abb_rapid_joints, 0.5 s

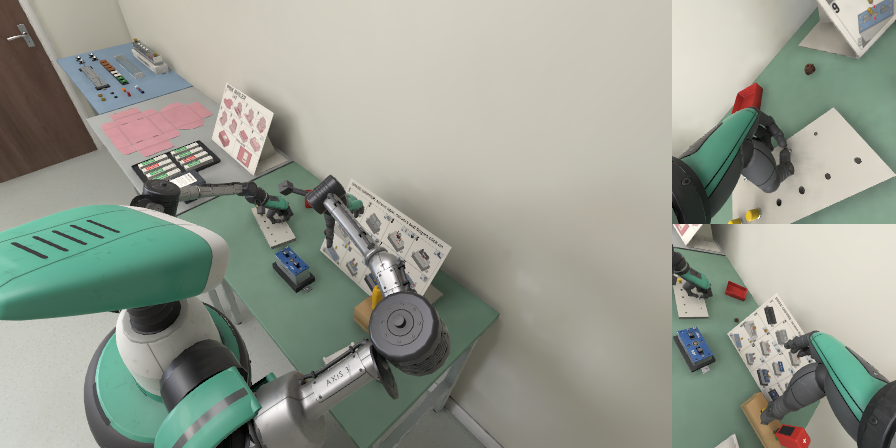R joints 120 23 -99 102 86 -63 56, 455 71 373, 1 1 -100, 88 48 1, 96, tips 15 -12 123, 21 106 124, 4 106 125, -13 107 122, -28 104 102. L joints 63 65 -90 57 122 -30 -43, 530 508 24, 1 1 -100, -97 25 0, 0, tips 18 -35 106, 19 -54 108, 7 -45 64, -10 -41 58, -21 -41 52. Torso joints 369. Base. Camera 26 -442 1036, 45 55 -70, 77 -64 -1
T_ROB_R: MoveAbsJ [119.8,22.6,-99.4,102.0,85.8,-63.1,56.0], vmax, fine, tool0;
T_ROB_R: g_MoveTo 96.0;
T_ROB_R: Set_thumb [15.0,-12.1,123.1];
T_ROB_R: Set_index [21.1,105.7,124.2];
T_ROB_R: Set_middle [4.0,106.4,125.3];
T_ROB_R: Set_ring [-12.5,106.8,121.6];
T_ROB_R: Set_little [-28.2,104.4,102.2];
T_ROB_L: MoveAbsJ [63.1,65.1,-90.2,57.4,121.8,-29.6,-43.5], vmax, fine, tool0;
T_ROB_L: g_MoveTo 0.0;
T_ROB_L: Set_thumb [17.6,-35.5,106.5];
T_ROB_L: Set_index [19.2,-54.2,107.8];
T_ROB_L: Set_middle [6.6,-44.8,64.5];
T_ROB_L: Set_ring [-10.2,-41.2,57.9];
T_ROB_L: Set_little [-21.4,-40.9,52.3];
Set_torso [368.8];
Set_base [0.0,0.0,0.0];

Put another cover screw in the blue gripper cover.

T_ROB_R: MoveAbsJ [119.8,22.6,-99.4,102.0,85.8,-63.0,55.9], vmax, fine, tool0;
T_ROB_R: Set_thumb [14.9,-12.0,123.1];
T_ROB_R: Set_index [21.1,105.6,124.3];
T_ROB_R: Set_middle [3.9,106.3,125.3];
T_ROB_R: Set_ring [-12.6,106.7,121.6];
T_ROB_R: Set_little [-28.2,104.3,102.2];
T_ROB_L: MoveAbsJ [67.9,71.9,-87.8,71.8,117.5,-38.7,-47.3], vmax, fine, tool0;
T_ROB_L: Set_thumb [18.5,-39.5,104.9];
T_ROB_L: Set_index [19.3,-51.1,106.1];
T_ROB_L: Set_middle [6.6,-45.0,64.3];
T_ROB_L: Set_ring [-10.6,-41.6,57.6];
T_ROB_L: Set_little [-21.0,-41.0,52.0];
